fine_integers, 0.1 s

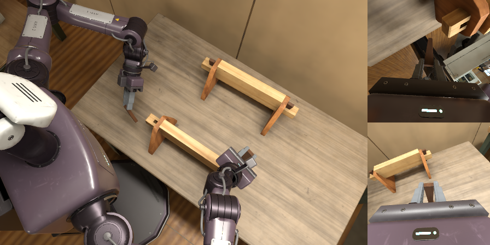R 510 -223 1090, 78 18 -60, 14 -98 -11, 23. L 280 180 976, -54 -48 -69, 8 -85 52, 23. Base. Camera 220 -295 2017, 18 28 -94, 84 -54 0
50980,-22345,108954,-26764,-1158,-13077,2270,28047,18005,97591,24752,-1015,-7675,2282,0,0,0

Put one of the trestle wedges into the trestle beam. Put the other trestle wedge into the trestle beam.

49814,-24135,108267,-25744,-3058,-13897,0,30007,17290,99920,25295,195,-9129,41,12,0,0
